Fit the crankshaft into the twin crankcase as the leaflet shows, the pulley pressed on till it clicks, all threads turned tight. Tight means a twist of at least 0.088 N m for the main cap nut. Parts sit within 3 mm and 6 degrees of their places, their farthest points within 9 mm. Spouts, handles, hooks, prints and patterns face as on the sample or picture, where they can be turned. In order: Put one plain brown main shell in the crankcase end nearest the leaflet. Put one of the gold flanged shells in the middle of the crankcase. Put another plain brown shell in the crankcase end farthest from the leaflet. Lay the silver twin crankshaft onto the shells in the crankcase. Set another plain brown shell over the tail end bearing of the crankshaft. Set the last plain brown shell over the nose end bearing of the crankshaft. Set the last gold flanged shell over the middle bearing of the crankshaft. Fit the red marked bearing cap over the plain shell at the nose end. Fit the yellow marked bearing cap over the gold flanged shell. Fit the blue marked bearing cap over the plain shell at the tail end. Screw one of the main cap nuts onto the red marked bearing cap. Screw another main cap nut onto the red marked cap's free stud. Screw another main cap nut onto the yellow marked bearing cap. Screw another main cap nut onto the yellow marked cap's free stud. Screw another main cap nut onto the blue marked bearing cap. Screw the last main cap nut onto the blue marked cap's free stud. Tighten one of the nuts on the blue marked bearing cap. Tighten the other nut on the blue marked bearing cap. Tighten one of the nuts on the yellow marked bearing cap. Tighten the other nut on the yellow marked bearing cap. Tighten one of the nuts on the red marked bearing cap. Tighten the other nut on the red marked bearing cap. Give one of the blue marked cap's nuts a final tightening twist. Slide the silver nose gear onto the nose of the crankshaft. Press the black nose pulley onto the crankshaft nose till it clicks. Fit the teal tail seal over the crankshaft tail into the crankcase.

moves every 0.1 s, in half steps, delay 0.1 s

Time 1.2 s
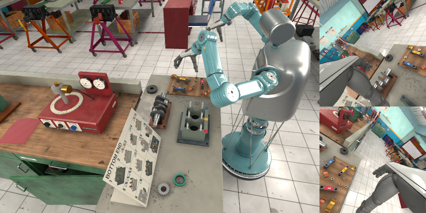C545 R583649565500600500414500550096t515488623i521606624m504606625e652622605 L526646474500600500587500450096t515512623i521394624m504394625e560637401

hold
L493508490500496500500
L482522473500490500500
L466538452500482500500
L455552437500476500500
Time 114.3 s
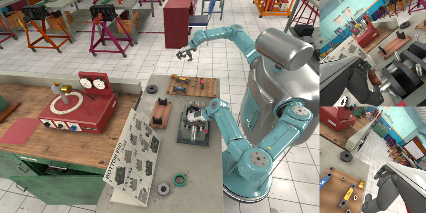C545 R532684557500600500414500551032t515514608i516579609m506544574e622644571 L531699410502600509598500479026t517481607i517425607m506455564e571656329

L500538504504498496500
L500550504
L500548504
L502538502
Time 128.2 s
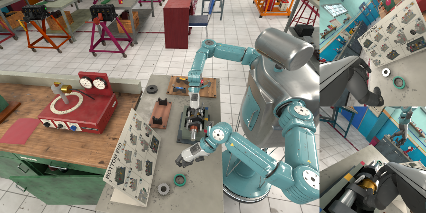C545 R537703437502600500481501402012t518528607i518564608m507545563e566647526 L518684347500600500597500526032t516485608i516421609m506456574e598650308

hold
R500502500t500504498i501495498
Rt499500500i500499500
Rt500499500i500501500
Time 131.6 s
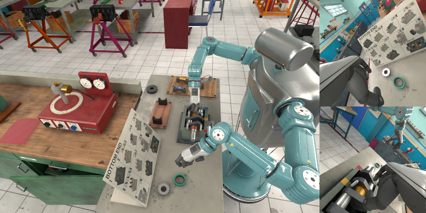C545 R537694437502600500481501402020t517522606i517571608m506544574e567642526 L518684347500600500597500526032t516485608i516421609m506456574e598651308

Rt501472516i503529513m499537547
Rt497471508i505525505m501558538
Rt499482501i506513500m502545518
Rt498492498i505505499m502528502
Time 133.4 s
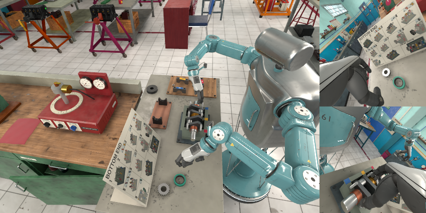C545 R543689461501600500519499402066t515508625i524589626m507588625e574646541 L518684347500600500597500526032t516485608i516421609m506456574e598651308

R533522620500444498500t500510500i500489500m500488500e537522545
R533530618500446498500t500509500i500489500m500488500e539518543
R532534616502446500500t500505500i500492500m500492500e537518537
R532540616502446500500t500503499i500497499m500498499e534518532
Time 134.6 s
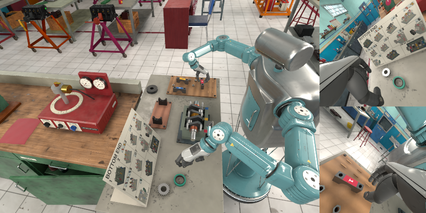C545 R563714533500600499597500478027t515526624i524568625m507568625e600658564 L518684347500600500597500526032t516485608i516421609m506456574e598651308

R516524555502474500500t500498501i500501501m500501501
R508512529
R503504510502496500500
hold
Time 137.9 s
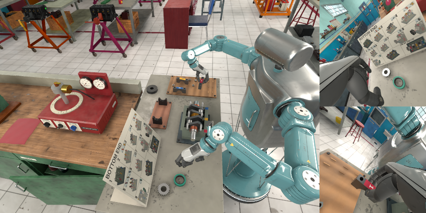C545 R559702515500600501591500458015t515531624i524561626m506561625e594656560 L518684347500600500597500526032t516485608i516421609m506456574e598651308

R470446392498542500500e460474467
R472448390498542500500e457476463
R470452390498542500500e459478461
R470456388500544502500e459478457
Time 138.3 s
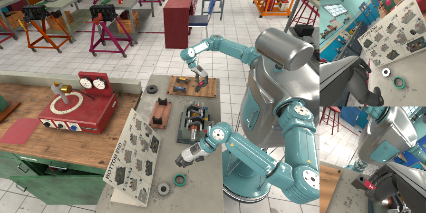C545 R553692492500600501574500432015t515531624i524561626m506561625e585651553 L518685347500600500597500526032t516485608i516421609m506456574e598651308

R470458386500544502500e463476457
R470462386498544502500e462472451
R468468384498546502500e464472446
R467472382498546502500e464474440
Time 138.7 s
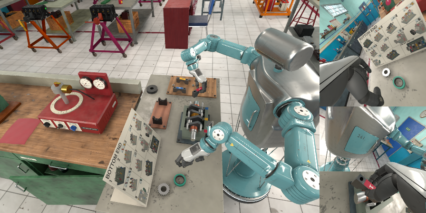C545 R546683468500600501548501412015t515531624i524561626m506561625e576646543 L518684347500600500597500526032t516485608i516421609m506456574e598651308

R467480382498546500500e467474438
R465486382498546502500e469470430
R465498382498546502500e473470426
R467508382498546502500
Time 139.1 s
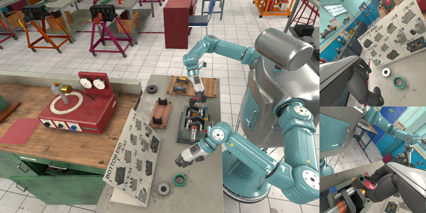C545 R540680442501600501517501401015t515531624i524561626m506561625e568640529 L518684347500600500597500526032t516485608i516421609m506456574e598651308

R468520386498544502500
R470530396498540504500
R476530422498532504500e489492437
R482524447498522502500e495492452
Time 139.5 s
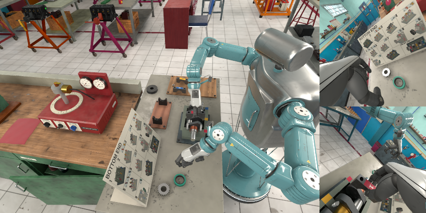C545 R534685419501600501487501401015t515531624i524561626m506561625e563636511 L518684347500600500597500526032t516485608i516421609m506456574e598651308

R488512475498512502500
R495504492
hold
hold
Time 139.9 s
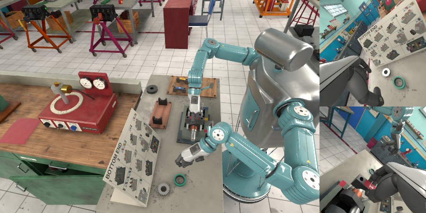C545 R532687414500600500479500402015t515531624i524561626m506561625e563635504 L518684347500600500597500526032t516485608i516421609m506456574e598651308

hold
R500504500502502500500
R500508500502504500500
R502510500502504500500
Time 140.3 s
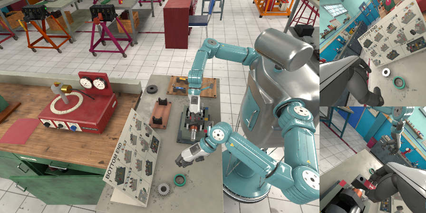C545 R532688414500600501478501402015t515531624i524561626m506561625e563635504 L518684347500600500597500526032t516485608i516421609m506456574e598651308

R502510500
R500508500
R500506500
R500504500
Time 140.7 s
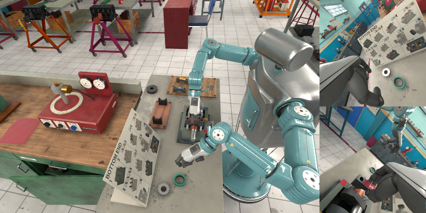C545 R532691414500600501477501403015t515531624i524561626m506561625e563636504 L518684347500600500597500526032t516485608i516421609m506456574e598651308

R500502500
R500500500
hold
hold
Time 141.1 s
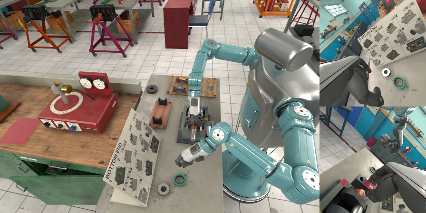C545 R532691414500600501477501403015t515531624i524561626m506561625e562636504 L518684347500600500597500526032t516485608i516421609m506456574e598651308

R500512500
R500526500
R502532500t503517495
R502532500t502513496i499493498m500495498
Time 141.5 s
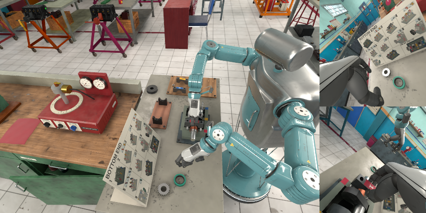C545 R532695414500600501477501403015t515531624i524561626m506561625e562638504 L518684347500600500597500526032t516485608i516421609m506456574e598651308

R500520500t501504499i500498499m500498499
Rt500499500i500501500m500501500
R500498500t500499500i500501500m500501500
Rt500498500i500502500m500502500
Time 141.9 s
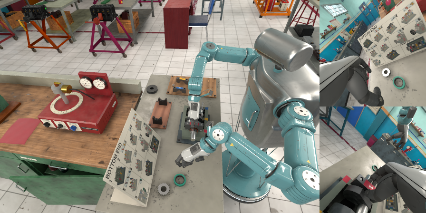C545 R532699414500600501477501403018t515529625i524562626m507562625e562640504 L518684347500600500597500526032t516485608i516421609m506456574e598651308

Rt500497500i500505500m500503500
Rt500498500i500504500m500503500
hold
R500498500
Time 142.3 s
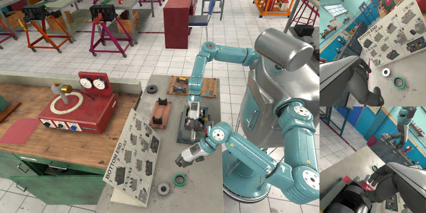C545 R532699414500600501477501403023t515527625i524566626m507565625e562640504 L518684347500600500597500526032t516485608i516421609m506456574e598651308

R500492502500498500500
R500484502498496500500
R498482502498496500500e502490502
R498484502t500504500i500495500m500497500
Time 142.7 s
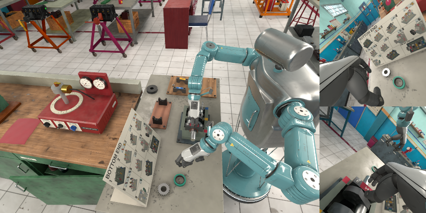C545 R532696415500600500479500402024t515527625i524566626m507566625e562640505 L518684347500600500597500526032t516485608i516421609m506456574e598651308

R500488500t500506500i500493500m500495500
Rt500506500i500493500m500495500
Rt500505500i500493499m500495500
Rt500505500i500493499m500495500
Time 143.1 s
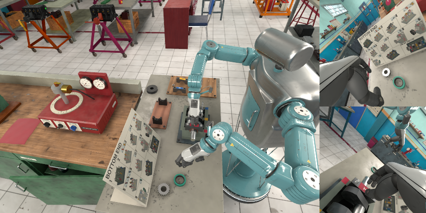C545 R532695415500600500479500402013t515533625i524560626m507561625e562638505 L518684347500600500597500526032t516485608i516421609m506456574e598651308

Rt500505500i500494500m500495500
Rt500505500i500495500m500495500
R500510500t500505500i500496500m500495500
R500520500t500505500m500495500
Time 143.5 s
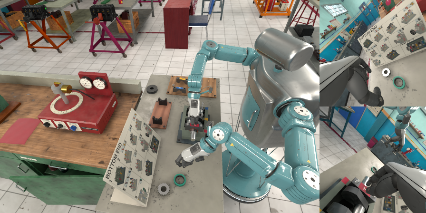C545 R532695415500600500479500402000t515538625i524553626m507555625e562638505 L518684347500600500597500526032t516485608i516421609m506456574e598651308

R500526500t500505498i499497499m500498499
R500526500t501510497i498495498m499496498
R500526500t501515494i498492497m499493496
R500530500t501513495m499494497
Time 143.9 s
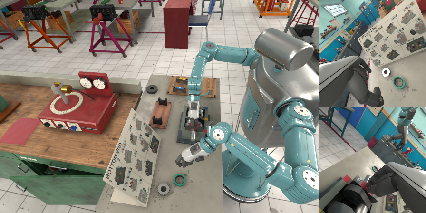C545 R532699415500600500479500402000t515542624i523550625m506551625e562641505 L518684347500600500597500526032t516485608i516421609m506456574e598651308

R500532500502498500500t502515494m500494497
R500532500502498500500
hold
hold
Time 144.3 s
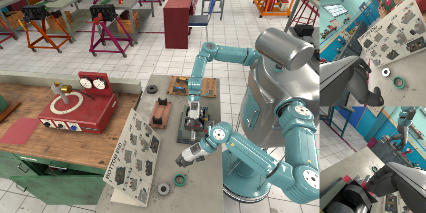C545 R532699414499600499480499402000t515543623i524548625m507550624e561641505 L518684347500600500597500526032t516485608i516421609m506456574e598651308

R500510502
R500488504502500500500t502513495
R500468522t501506497i499500499m500501499
R498454550498502502500t500492500i500510501m500510501e514474551
R498462584498504500500t500483501i500517500m500515501e522474579
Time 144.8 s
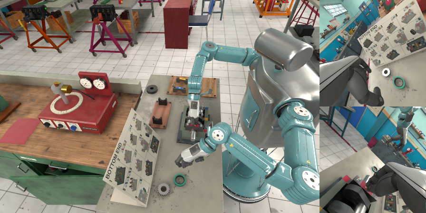C545 R532696416499600500480500402000t515544623i524550625m507551624e562640506 L518685347500600500597500526032t516485608i516421609m506456574e598651308

R496474611500506500500t500482501i501514500m500515501
R497486623500506498500i500511500m499510501
R497490627500504498500e544508603
R497498627500504498500e549512597
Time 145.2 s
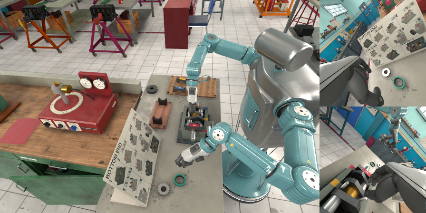C545 R531690438499600499476499403024t515527624i524565625m507567625e568637526 L518684347500600500597500526032t516485608i516421609m506456574e598651308

R497504625502506500500e553518588
R497512625502506498500e556524582
R495514625502506498500e559520574
R497520625502506498500e559520564
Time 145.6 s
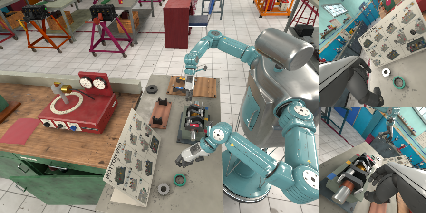C545 R531690465499600499472499404028t515525624i524568625m506568626e579641546 L518684347500600500597500526032t516485608i516421609m506456574e598650308

R497522623502506500500
R497526623500506500500
R497530623
R495534621502504498500
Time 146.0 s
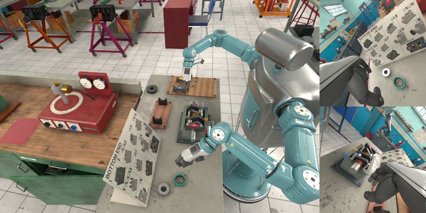C545 R530695491499600499468499405028t515525624i524568625m506568626e592646559 L518684347500600500597500526032t516485608i516421609m506456574e598651308

R495536619502506500500e544518527
R497540619502506500500e538514521
R497542619502506500500e529518516
R497546619502506500500e519520511
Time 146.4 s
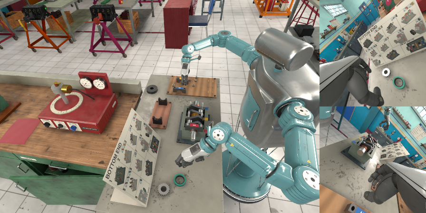C545 R529703517499600499464499407028t515525624i524568625m506568626e602651565 L518684347500600500597500526032t516485608i516421609m506456574e598651308

R496548617500506500500e515516507
R496548613500506500500
R498546604502504500500
R498536580502504500500
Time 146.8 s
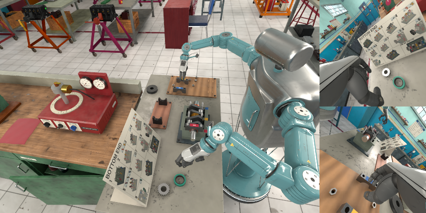C545 R529713542500600499460499408028t515525624i524568625m506568626e605655566 L518684347500600500597500526032t516485608i516421609m506456574e598651308

R498526554
R498514528
hold
hold
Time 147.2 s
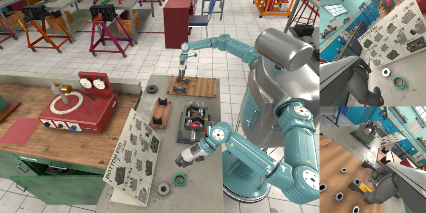C545 R528719555500600500459499409028t515525624i524568625m506568626e603658565 L518684347500600500597500526032t516485608i516421609m506456574e598651308

hold
hold
R500512500
R500524500
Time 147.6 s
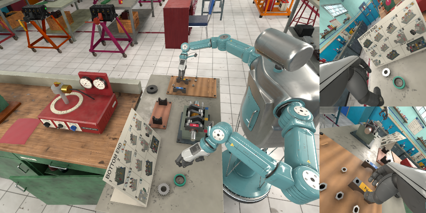C545 R528719555500600500459500409028t515525624i524568625m506568626e603658565 L518684347500600500597500526032t516485608i516421609m506456574e598651308

R500530498
R500526498t500502501i500497500m500497500
R500516500t500504501i500495500m500494500
Rt500505500i500495500
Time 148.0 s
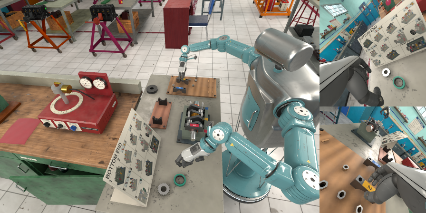C545 R528724555500600500459500409027t515525624i524568625m506568626e602660565 L518684347500600500597500526032t516485608i516421609m506456574e598651308

Rt500506500i500494500m500494500
Rt500501500i500494500m500494500
R500500500i500494500m500497500
Rt500506498i499498499m500498498
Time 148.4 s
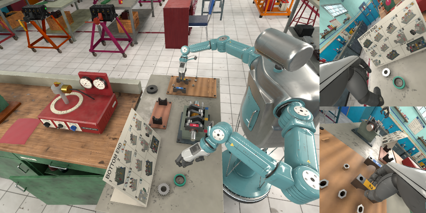C545 R528725555500600500459500409018t515529625i524562626m506561626e602660565 L518684347500600500597500526032t516485608i516421609m506456574e598651308

Rt501513496i499497498m500497497
Rt501519494i498495497m500494496
Ri499493498m500493497
hold
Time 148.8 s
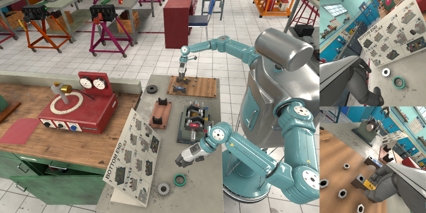C545 R528725555500600500459500409016t515530624i524561625m506561625e602660565 L518684347500600500597500526032t516485608i516421609m506456574e598651308

hold
R500488498i499492497
R499474492
R500454476e511478507
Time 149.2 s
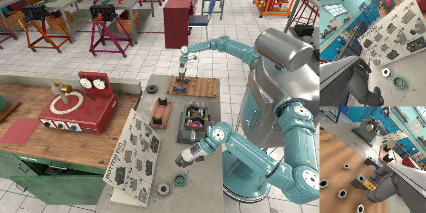C545 R528724555500600500459500409016t515531624i524561626m507561625e602660565 L518684347500600500597500526032t516485608i516421609m506456574e598651308

R503438458500498500500e511468507
R505426435500496500500
R506420419500496500500
R507422407500496500500
